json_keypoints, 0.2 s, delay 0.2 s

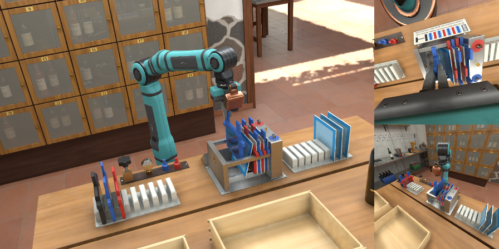R 441 280 1155, 1 0 -100, -20 98 0, 8. Base. Camera 1771 101 1829, -89 1 -46, 7 99 -12
{"arm": {"points": [439.7, 280.0, 1275.4, 443.6, 266.9, 1155.3, 438.1, 293.9, 1155.4]}, "base": [0.0, 0.0, 0.000]}

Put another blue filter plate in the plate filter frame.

{"arm": {"points": [437.7, 287.3, 1218.9, 441.1, 277.9, 1098.9, 437.1, 297.6, 1099.0]}, "base": [0.0, -0.1, 0.000]}
